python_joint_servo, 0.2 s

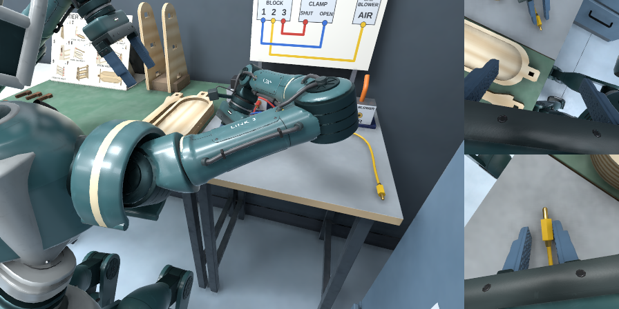R joints -43 115 39 109 -44 84 -104, 344 -278 869, -33 39 -86, 74 67 2, 30. L joints 108 4 -57 96 -74 95 -161, 306 -109 1089, 5 -44 -90, -99 -12 0, 110. Torso joints 235. Base. Camera -222 -443 1288, 78 18 -60, 21 -98 -1
right.servo_j([-0.746, 2.000, 0.679, 1.898, -0.769, 1.458, -1.809])
right.gripper.move(0.030)
left.servo_j([1.893, 0.073, -0.994, 1.677, -1.290, 1.661, -2.816])
left.gripper.move(0.110)
torso.move(0.235)
base.move(0.000, 0.000, 0.000)

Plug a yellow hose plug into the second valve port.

right.servo_j([-0.757, 2.018, 0.683, 1.887, -0.758, 1.456, -1.809])
right.gripper.move(0.026)
